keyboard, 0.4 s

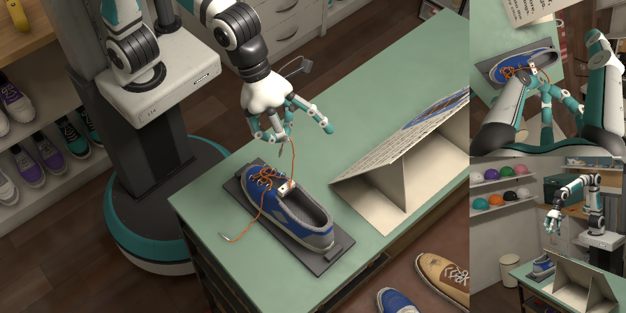R 33 833 633, 32 87 -37, -51 -17 -84, 0, tips 0 -6 135, 89 -29 145, 5 4 136, -6 4 137, -98 -32 141. Base. Camera 1114, -7 81 58, 100 8 0

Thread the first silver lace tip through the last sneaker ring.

> a9 r38 w12 k1 l2
